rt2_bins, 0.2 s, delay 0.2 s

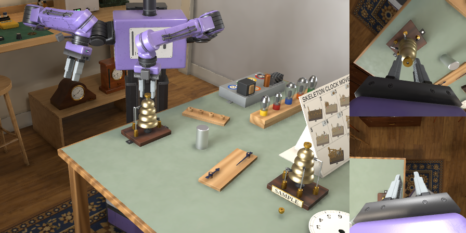R 495 -338 259, 29 -29 -91, -72 -70 0, 34. L 521 -55 186, 0 0 -100, 32 95 0, 33. Base. Camera 2053 -203 917, -87 15 -47, 15 99 3

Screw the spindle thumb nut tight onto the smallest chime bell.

0 128 128 128 128 128 128 163 128 128 128 128 128 175 166 128 128 128
